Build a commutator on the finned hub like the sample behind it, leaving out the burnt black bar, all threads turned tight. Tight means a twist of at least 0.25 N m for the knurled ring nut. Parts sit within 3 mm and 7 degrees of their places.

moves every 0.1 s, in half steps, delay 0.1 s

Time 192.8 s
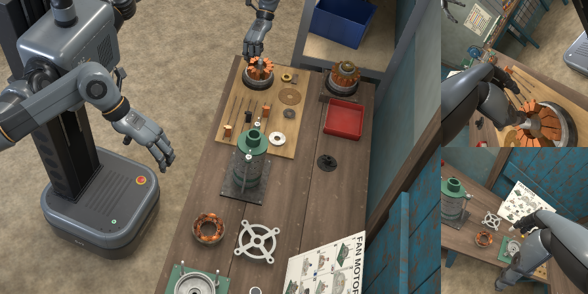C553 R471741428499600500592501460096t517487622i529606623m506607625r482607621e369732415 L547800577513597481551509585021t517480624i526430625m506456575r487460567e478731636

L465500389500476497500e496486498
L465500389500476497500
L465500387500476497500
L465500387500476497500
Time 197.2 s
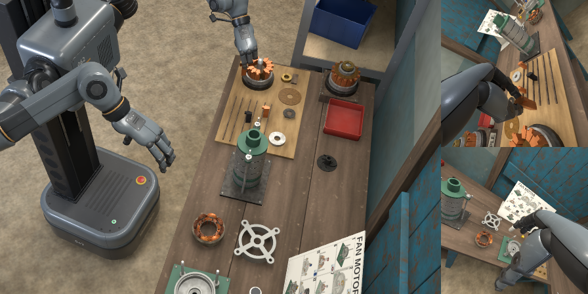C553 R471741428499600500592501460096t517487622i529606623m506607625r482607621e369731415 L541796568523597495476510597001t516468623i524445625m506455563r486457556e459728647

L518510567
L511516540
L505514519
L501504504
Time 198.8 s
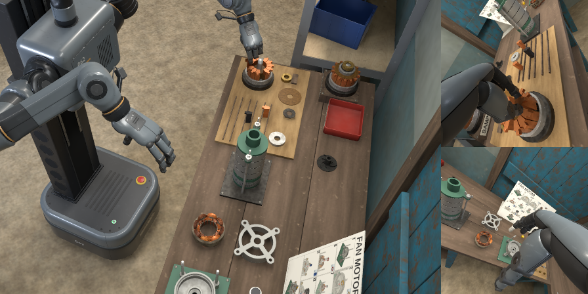C553 R471741428499600500592501460096t517487622i529606623m506607625r482607621e369731415 L547807584522597497470510595001t516468623i524445625m506455563r486457556e459729647

L502508499
L500508500
hold
hold
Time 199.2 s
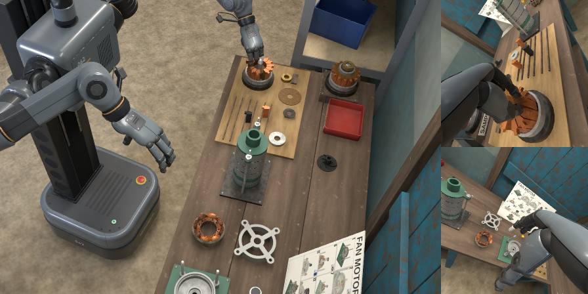C553 R471741428499600500592501460096t517487622i529606623m506607625r482607621e369731415 L548809584522597497470510595001t516467623i524444625m506455563r486457556e460729647

hold
L500504500t503493498i499507497
Lt501498499i500502499
L498502501t500501500i500499500
Lt500502500i500499500
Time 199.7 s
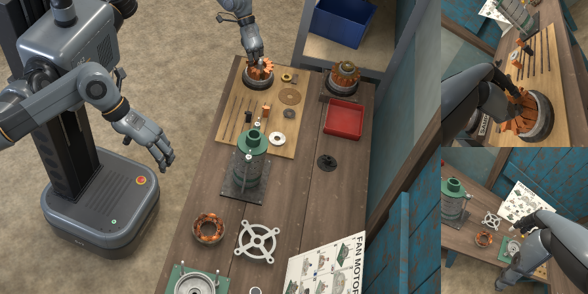C553 R471741428499600500592500460096t517487622i529606623m506607625r482607621e369731415 L548809584523597497470510595002t516467623i524444625m506455563r486457556e460729647

L500502500t500502500i500499500
Lt500504501i500498500
Lt500508501i500493500m500500502r500501502
Lt501514501i501488500m500501506r500502505
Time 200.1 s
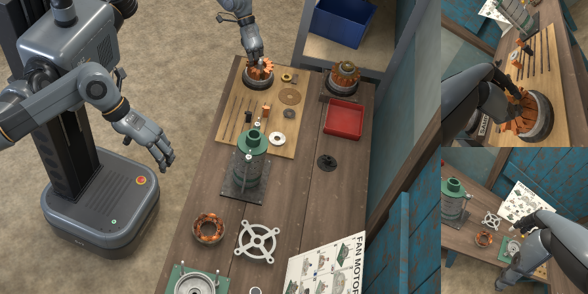C553 R471741428499600500592501460096t517487622i529606623m506607625r482607621e369731415 L548810584522597497470510595003t516468623i524443625m506455563r486457556e460729647

Lt501515500m500502507r500503506
Lt501514500m500501507r500502507
Lt501511500m500500506r500501505
Lr500500504
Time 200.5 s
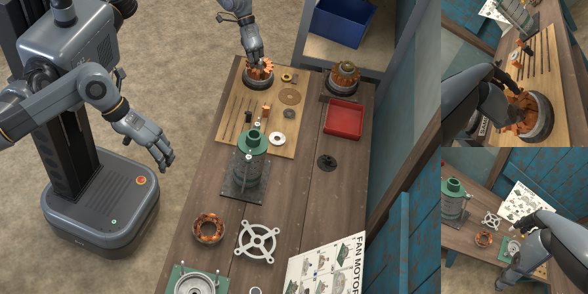C553 R471741428499600500592500460096t517487622i529606623m506607625r482607621e369731415 L548809584522597497470510595020t517480623i526431625m506457570r487460562e460729647

hold
L500502500t500502501
L500496500t500499501m500500501r500500501
L500476500t499493500
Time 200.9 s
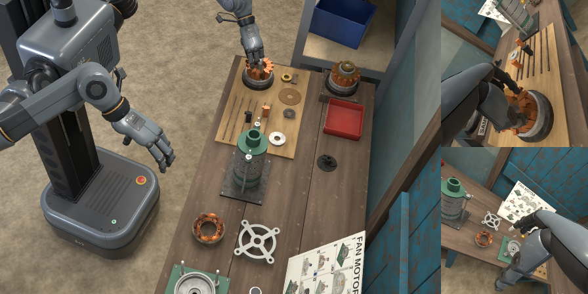C553 R471741428499600500592501460096t517487622i529606623m506607625r482607621e369731415 L548810584522597497470510595027t517486623i526430625m506456574r487460566e460729647

L501458492t499491500
L503454462500502500500
L506460428502506499500
L509478403502510499500
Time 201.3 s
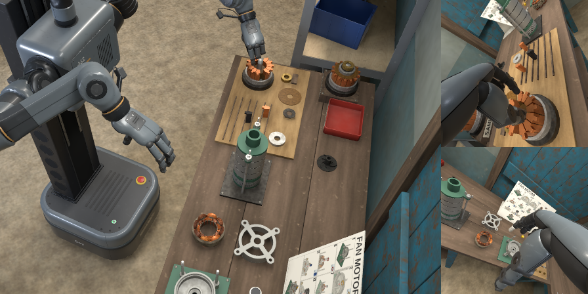C553 R471741428499600500592500460096t517487622i529606623m506607625r482607621e369731415 L548803581522597497471510595019t516479624i526430625m506457575r487460567e459729647

L509494390502514499500
L510500387503514497500
L508500388503514497500
L508498388500514497500e566484439
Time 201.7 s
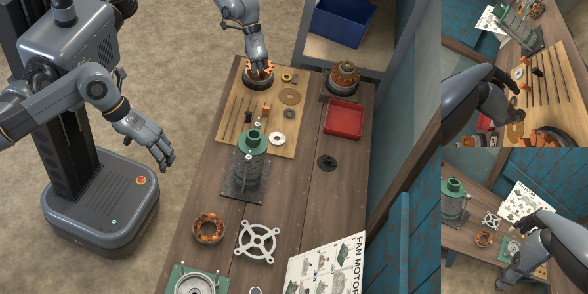C553 R471741428499600500592501460096t517487622i529606623m506607625r482607621e369731415 L550800558523597497480508598018t517477624i526430625m506457575r487460567e472727639

L508500388500514497500
L508498388502514496500
L509502390503514497500
L509508390500514497500
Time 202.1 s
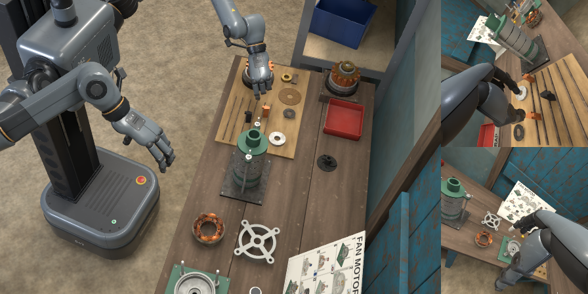C553 R471741428499600500592500460096t517487622i529606623m506607625r482607621e369731415 L551800533524597496490507599018t517477624i526430625m506457575r487460567e487724625

L507520394500514497500e551506413
L508538411500512497500
L507552433500510497500
L504552463500506497500
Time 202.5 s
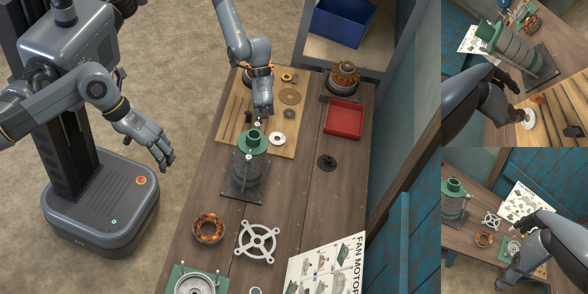C553 R471741428499600500592500460096t517487622i529606623m506607625r482607621e369731415 L553804511524597494501506600018t516477624i526430625m506457575r487460567e497726607

L501542489
L500524500
hold
hold
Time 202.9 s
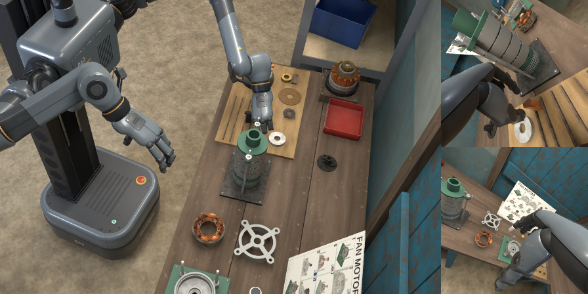C553 R471741428499600500592501460096t517487622i529606623m506607625r482607621e369731415 L553813505525597494503505600018t517477624i526430625m506457575r487460567e501730601

hold
L501516502t501498500i500503500
L503530500t500495500i499505500
L500532500
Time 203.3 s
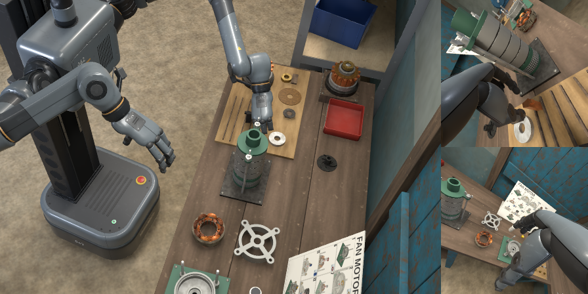C553 R471741428499600500592501460096t517487622i529606623m506607625r482607621e369731415 L553815505525597494503506600017t517477624i526431625m506457575r487460567e501731601

L500522500t500495500i500505500
L500512500t500495500i499505500
Lt500495500i499505500
Lt500495500i499506500
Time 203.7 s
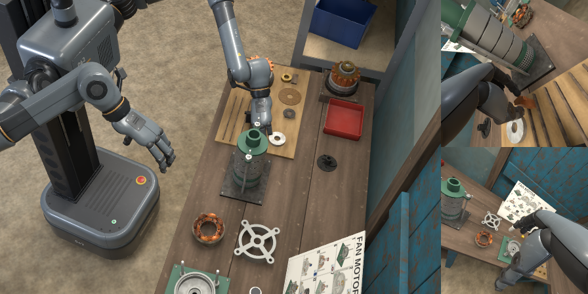C553 R471741428499600500592501460096t517487622i529606623m506607625r482607621e369731415 L553820505525597494503506600008t517471624i525437625m506457575r487460567e502733600

Lt500495500i499506500
Lt500495500i499506500
L500500500t501497499i500503499
Lt501493498i499506497m500500498r500500498
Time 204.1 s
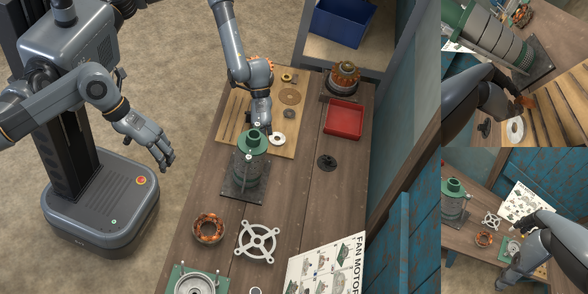C553 R471741428499600500592501460096t517487622i529606623m506607625r482607621e369731415 L553820505525597494503506600002t516468624i524442626m506457575r487460567e502733600

Lt501491497i499508496m500500497r500500497
L500496500
L500480500t501490497i499510497m500500497r500500497e497488503
L500456500t502491498m500500497r500500497e493480508
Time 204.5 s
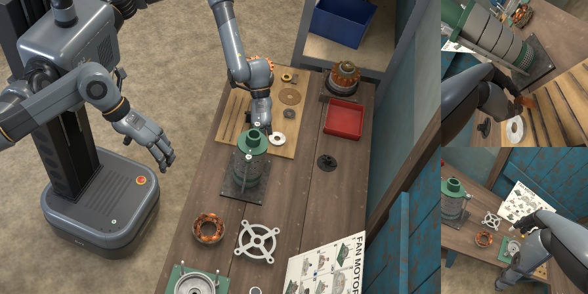C553 R471741428499600500592501460096t517487622i529606623m506607625r482607621e369731415 L553820505525597494503505600000t516466624i524442625m506456572r487460564e502733600

L498432501500498500500m500500497e489468512
L500416503500492500500t503491497i499511496m500500497r500500497e484460515
L500424510500474500500t503490497i499510496m500500497e476440512
L499440518498458501500m500500497r500500497e472434510
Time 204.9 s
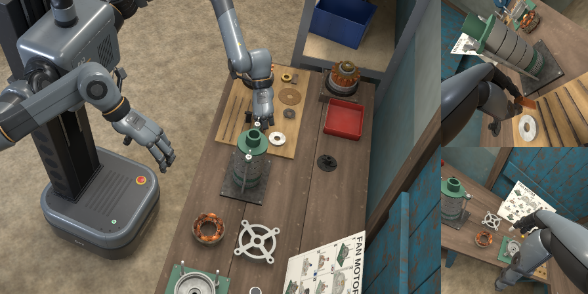C553 R471741428499600500592501460096t517487622i529606623m506607625r482607621e369731415 L554807506526596494501506600000t515466624i524443625m506456569r487460561e499727602

L497456528498448501500e474462526
L497472538497442503500m500500497r500499498e483506549
L502482550497438503500e489526553
L507490566497432500500e486522550
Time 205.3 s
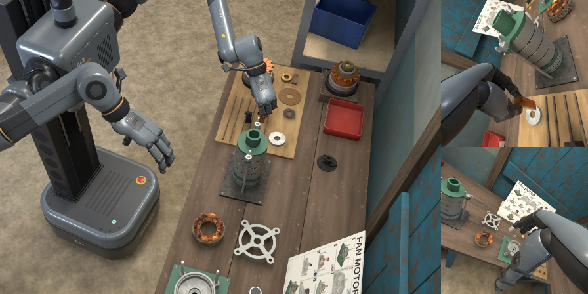C553 R471741427499600500592501460096t517487622i529606623m506607625r482607621e369731415 L553797512525597503465506593000t516466623i524443625m506456566r487459558e494719608

L506496577497428500500m500499499r500499499e483514542
L504496582496428498500e482508535
L502498583499426498500e486504527
L504500584499426498500e490500516
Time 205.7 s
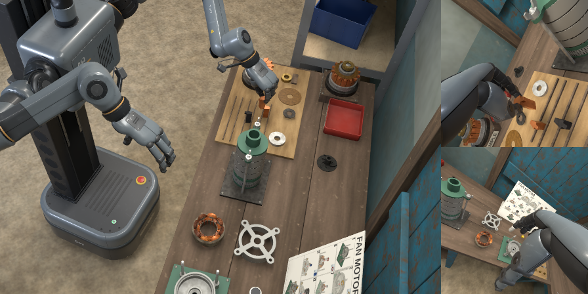C553 R471741428499600500592501460096t517487622i529606623m506607625r482607621e369731415 L555796526521597512427508568000t516466623i524443625m506456564r487458557e491723618

L506500585497426500500e493498511
Re503504497 L506500585499426498500e497498505
L505500586500426500500e498498501
L505502586500426500500e502500496
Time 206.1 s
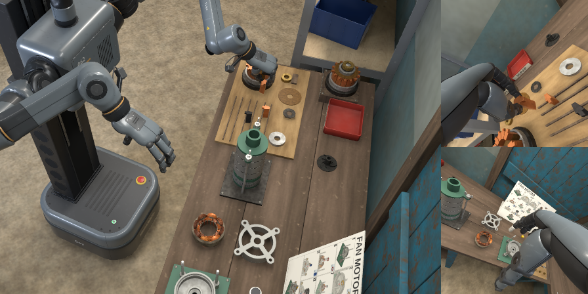C553 R471741428499600500592501460096t517487622i529606623m506607625r482607621e369731415 L556795547513597520401510513001t516466623i524443625m506455564r487458557e489723621

L505500586500428500500e502498496
L504500584502438499500
L503502577502452499500
L502512557500472500500t504490497r500499500
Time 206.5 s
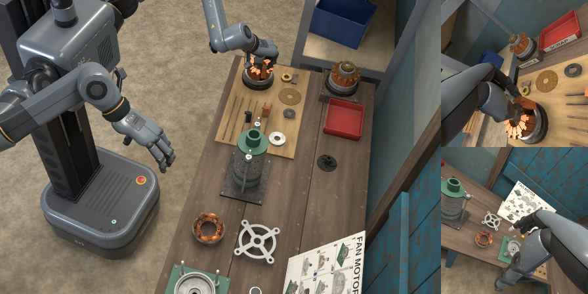C553 R471741428499600500592501460096t517487622i529606623m506607625r482607621e369732415 L557795566503597523408511463001t516466623i524443625m506455564r487458557e488723622

L502518534
L501512514501498502500
L500502503
hold
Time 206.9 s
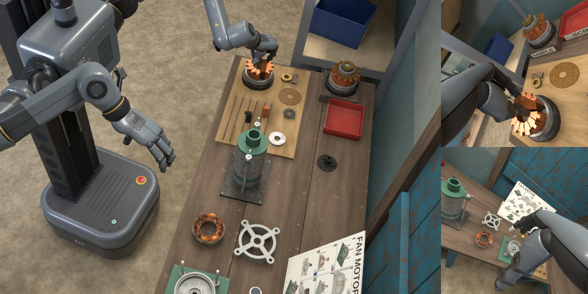C553 R471741428499600500592501460096t517487622i529606623m506607625r482607621e369732415 L557798575499597523413511451001t516466623i524443625m506455564r486457557e487725624

hold
L502502499501498502500
L505508496
L505522496500498503500
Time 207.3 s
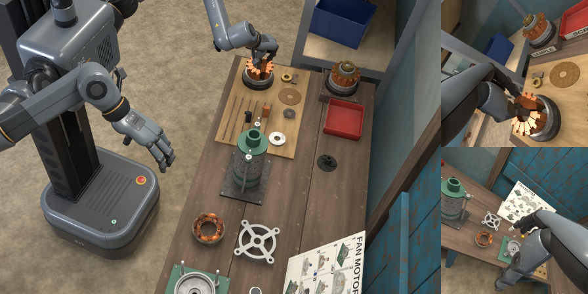C553 R471741428499600500592501460096t517487622i529606623m506607625r482607621e369732415 L557798574499597524414511451001t517466623i524443625m506455564r486457557e488725624

L502534499
L498536501
L497532503
L496524508
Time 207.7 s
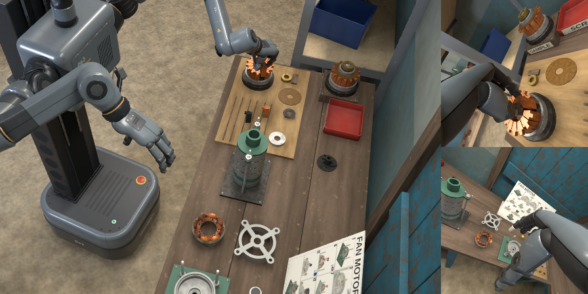C553 R471741428499600500592501460096t517487622i529606623m506607625r482607621e369732415 L558805574497597524414510450001t517466623i524443625m506455564r486457557e490726622

L496514511e497498503
L498508510
L499504506
L500506503
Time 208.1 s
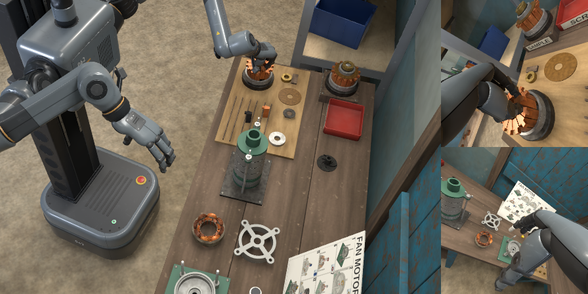C553 R471741428499600500592501460096t517487622i529606623m506607625r482607621e369732415 L557809576497597524414510450001t517466623i524443625m506455564r486457557e490727622

L500508500
hold
hold
L500504500
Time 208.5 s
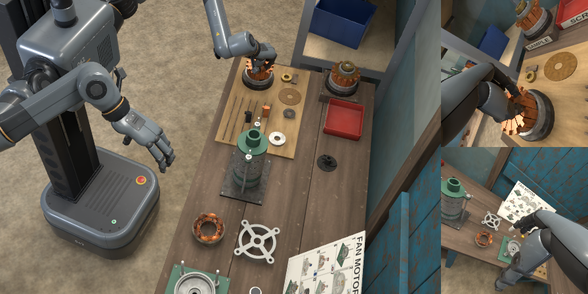C553 R471741428499600500592500460096t517487622i529606623m506607625r482607621e369732415 L557810576497597524414510450001t516466623i524443625m506455564r486457557e490727622

hold
L500500500
hold
hold
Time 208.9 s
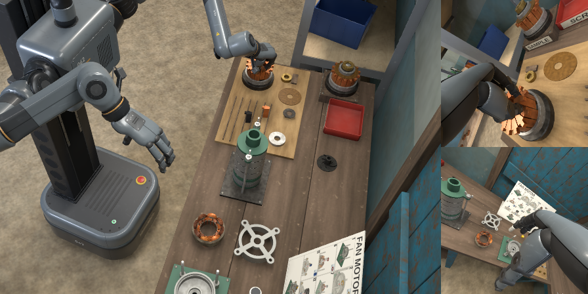C553 R471741428499600500592501460096t517487622i529606623m506607625r482607621e369732415 L557810576497597524414510450000t516466623i524443625m506455564r486457557e490727622

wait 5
Lt503491498
Lt502496499i500505498
L500502500t500501500i500499500
hold
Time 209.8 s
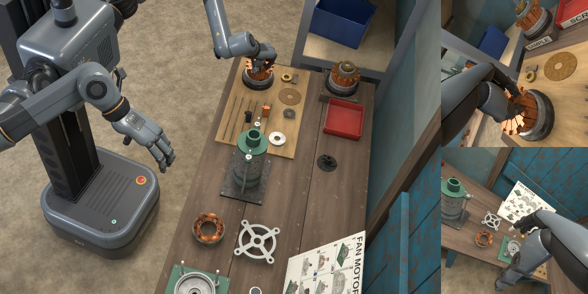C553 R471741428499600500592501460096t517487622i529606623m506607625r482607621e369732415 L557810576497597524414510450001t516466623i524443625m506455564r486457557e490727622

Lt500502500i500499500
Lt500503500i500498500
Lt500505500i500496500
Lt501512500i501490500m500501505r500502504
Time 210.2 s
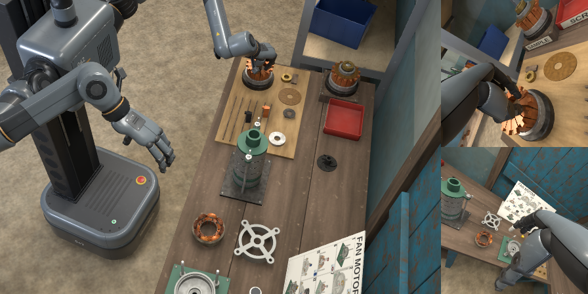C553 R471741428499600500592501460096t517487622i529606623m506607625r482607621e369732415 L557810576497597524414510450002t516467623i525441625m506455564r486457557e490727622

Lt501515501i501491500m500500506r500502506
Lt501515501m500499507r500502507
L498504501t501512501m500500506r500501505
Lt501509500m500501505r500501504
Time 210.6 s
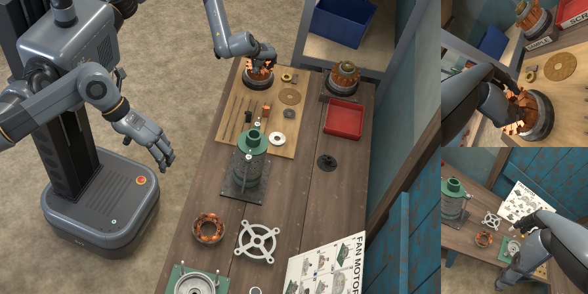C553 R471741428499600500592501460096t517487622i529606623m506607625r482607621e369732415 L557809576497597524414510450018t517478623i525431625m506456569r487459562e490727622

hold
Lt500503500m500500502r500500502
L500498500t500496501
L500484500t500494501
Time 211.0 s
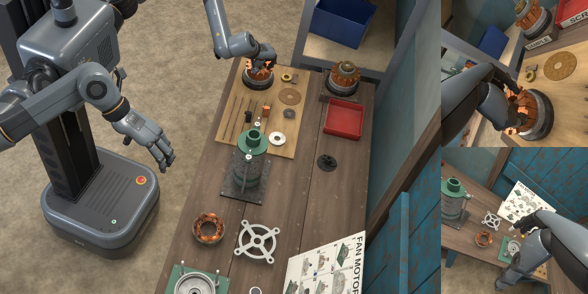C553 R471741428499600500592501460096t517487622i529606623m506607625r482607621e369732415 L557810576497597524414510450026t517485623i526430625m506457574r487460566e490727622

L500464497t500493501
L503454475497486497500t499495500
L505456442493464498500
L507470413489448496500
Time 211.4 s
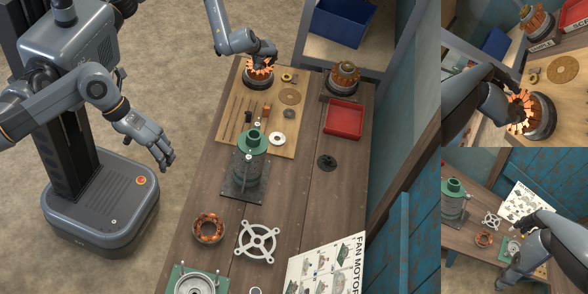C553 R471741428499600500592500460096t517487622i529606623m506607625r482607621e369732415 L557804574497597523416510446019t517479624i526430625m506456575r487460567e490726622

L507488394487436493500e552500389
L506506393485430491500e547512380
L504516399487426490500e537524380
L501532418488428489500
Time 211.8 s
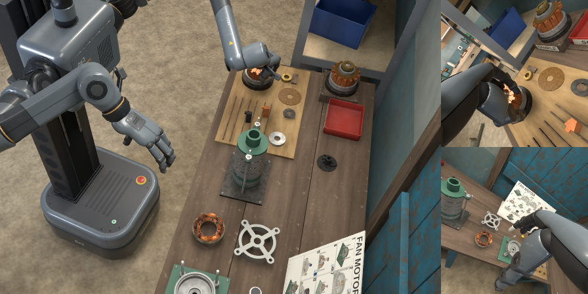C553 R471741428499600500592501460096t517487622i529606623m506607625r482607621e369732415 L558801552494599510449506414018t516478624i526430625m506456575r487460567e500726599

L501546438489432486500
L501550463493450488500
L500546484496478495500
L500532497499496498500
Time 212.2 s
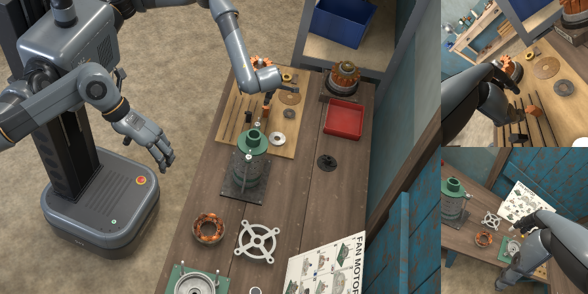C553 R471741428499600500592501460096t517487622i529606623m506607625r482607621e369732415 L558810538499600501495501400018t516478624i526430625m506456575r487460567e504735581

L500514500
hold
L500498500500500500500
hold
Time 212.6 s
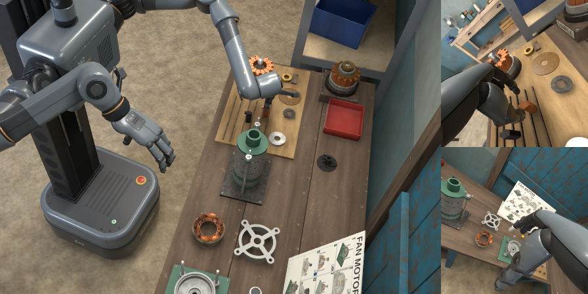C553 R471741428499600500592501460096t517487622i529606623m506607625r482607621e369732415 L558814537500600500497500400018t516478624i526430625m506456575r487460567e505738580

Lt501498500i500502500
L501510502t500494500i499506500
L503526500
L503532500500502500500t500494500i499506500
L503528500t500494500i499506500
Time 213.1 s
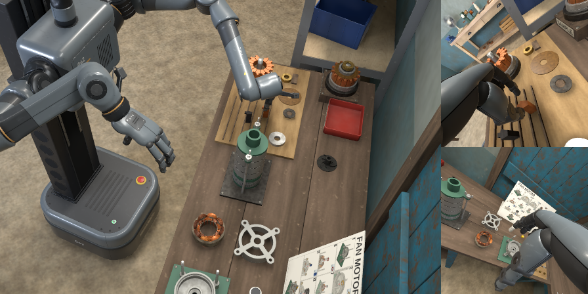C553 R471741428499600500592501460096t517487622i529606623m506607625r482607621e369732415 L559816537500600500497500400012t517474624i525435625m506456575r487460567e505739579

L502516499t500495500i499506500
L500506500t500494500i499507500
Lt500496499i499507499
Li500505498
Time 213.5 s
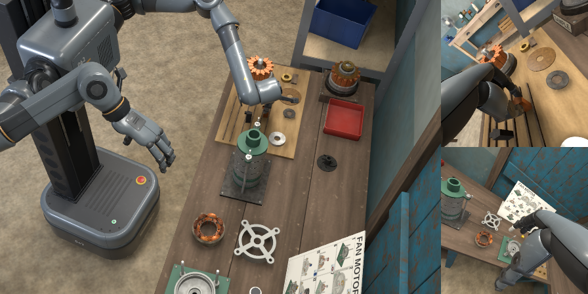C553 R471741428499600500592501460096t517487622i529606623m506607625r482607621e369732415 L559820537500600500496500400004t516469624i525441626m506456575r487460567e505741578

Lt501492497i499507496m500500498r500500498
Lt502488496i499509496m500500497r500500497
Lt502489497
Lm500500497r500500497
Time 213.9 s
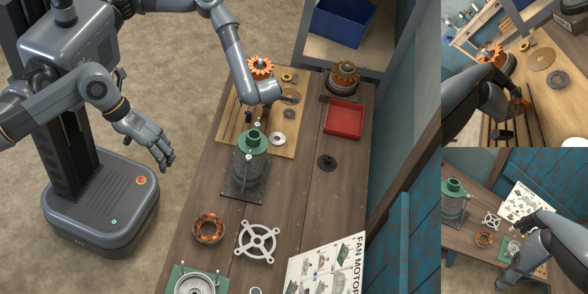C553 R471741428499600500592501460096t517487622i529606623m506607625r482607621e369732415 L559821537500600500496500400002t516467623i524442625m506456573r487460565e505741578

Lt503491498m500500497r500500497
Lm500500497
L500494500m500500497r500500497
L500474500e497480503
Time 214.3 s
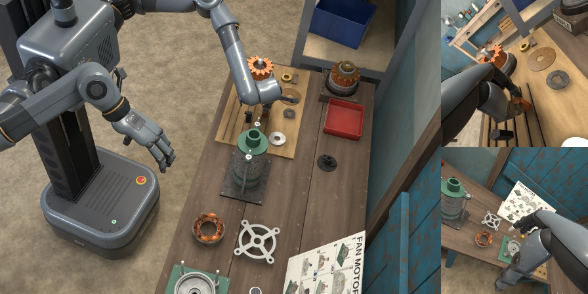C553 R471741428499600500592501460096t517487622i529606623m506607625r482607621e369732415 L559821537500600500496500400002t516467623i524442625m506456570r487460562e505741578

L500450500m500500497r500500497
L498424501500502500500
L498408504500512500500
L498400517500534500500m500500497r500499499
